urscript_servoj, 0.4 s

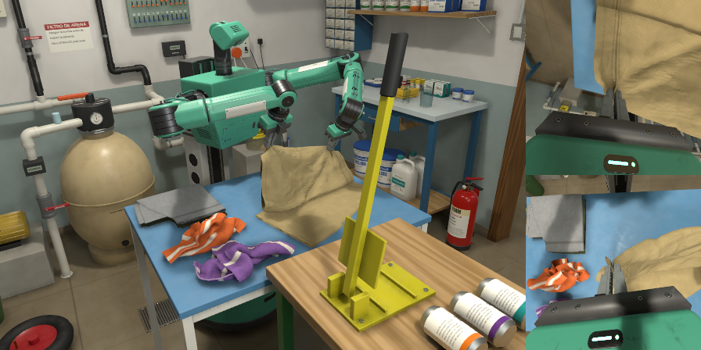R joints 106 46 -93 103 -53 105 -108, 484 -210 1087, -42 8 -90, 17 99 0, 5. L joints 106 27 -112 92 127 -94 49, 518 126 976, -49 8 -87, -16 -99 0, 4. Torso joints 595. Base. Camera 1413 -1237 1586, -63 67 -41, 74 67 -5
servoj([1.8520, 0.8033, -1.6185, 1.7979, -0.9290, 1.8298, -1.8924]) # right
rq_move(244) # right
servoj([1.8561, 0.4658, -1.9616, 1.6114, 2.2181, -1.6446, 0.8591]) # left
rq_move(246) # left
set_torso([0.595])
set_base([0.000, 0.000, 0.0000])

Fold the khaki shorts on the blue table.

servoj([1.8930, 0.8327, -1.5829, 1.8974, -0.8877, 1.8256, -1.8070]) # right
rq_move(255) # right
servoj([1.8906, 0.5071, -1.9433, 1.7024, 2.2379, -1.6459, 0.9116]) # left
rq_move(255) # left
